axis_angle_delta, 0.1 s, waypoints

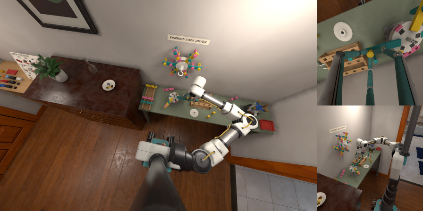R 538 -180 938, 8 1 -100, 74 67 6, 17, tips 0 -14 199, 13 8 199, -13 8 199. Base. Camera 62 4 1853, 35 8 -93, 21 -98 0

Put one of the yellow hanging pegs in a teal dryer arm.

position: -0.1 0.1 -1.5; rotation: -0.97 -0.22 0.05 0.5; gripper: 0.2; thumb: 0.0 1.7 -0.6; index: -2.4 -1.5 -1.0; middle: 2.4 -1.5 -1.0
base: 0.0 0.0 0.0
